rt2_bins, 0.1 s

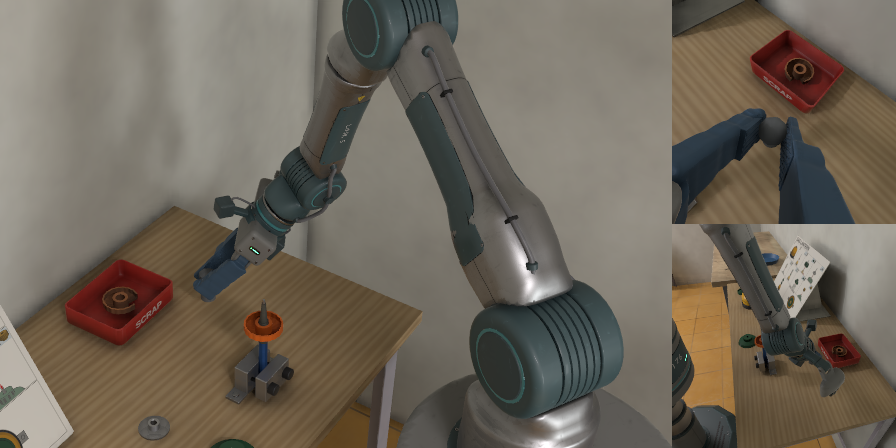R 629 -23 76, 42 47 -77, 67 -74 -8, 22. Base. Camera -382 804 1168, 54 -59 -60, -71 -70 5

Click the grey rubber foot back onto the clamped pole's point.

0 128 128 128 128 128 128 255 128 128 128
